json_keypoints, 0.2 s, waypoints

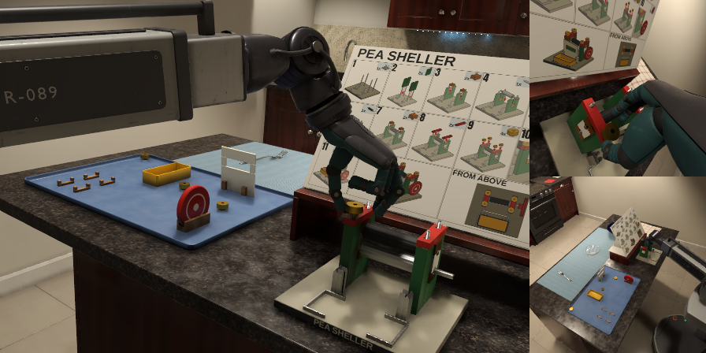R 659 -164 147, 1 2 -100, 66 -75 0, 39, tips 15 21 122, 24 74 123, 6 75 123, -9 31 78, -18 32 69. Base. Camera 89 -548 381, 67 69 -29, 73 -68 7
{"arm": {"points": [657.2, -166.5, 266.9, 639.1, -142.3, 147.0, 678.1, -186.7, 146.8], "thumb": [14.7, 20.5, 121.7], "index": [24.1, 74.3, 122.9], "middle": [6.2, 74.9, 122.5], "ring": [-8.5, 31.1, 77.8], "little": [-18.0, 31.8, 69.3]}, "base": [0.0, 0.0, 0.000]}

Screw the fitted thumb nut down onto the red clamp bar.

{"arm": {"points": [668.1, -169.7, 266.9, 652.6, -148.5, 147.0, 686.1, -186.7, 146.8], "thumb": [14.8, 20.4, 121.8], "index": [24.1, 73.9, 122.8], "middle": [6.2, 75.8, 122.5], "ring": [-8.5, 31.0, 77.5], "little": [-17.7, 32.1, 69.9]}, "base": [0.0, -0.1, 0.000]}
